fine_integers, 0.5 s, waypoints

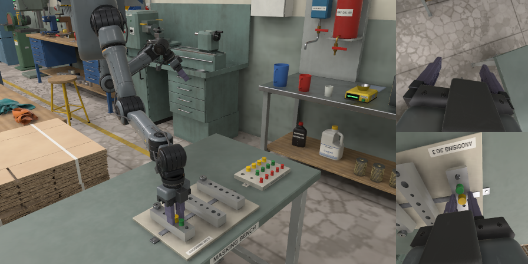R 162 -763 882, 0 0 -100, -87 -49 -1, 28. L 430 202 1084, 57 0 -83, 0 -100 0, 94. Base. Camera 11 -1596 1526, 24 89 -39, 96 -27 -2
16214,-76332,88208,-27080,15841,-42,2786,42979,20180,108445,-29978,-52,-9281,9400,0,0,0

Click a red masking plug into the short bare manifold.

16256,-76260,90387,-27201,15768,77,2786,42983,20192,108531,-30043,-53,-9209,9400,-23,-16,-4
